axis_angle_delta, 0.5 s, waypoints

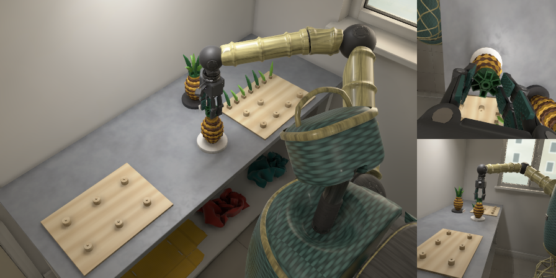R 699 -244 973, -1 1 -100, 99 -11 -1, 50. Base. Camera -132 499 1997, 51 -45 -73, -66 -75 -1

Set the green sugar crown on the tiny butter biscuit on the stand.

position: 0.0 -0.1 -1.3; rotation: 0.00 0.01 -1.00 1.0; gripper: 4.7
base: 0.0 0.0 0.0
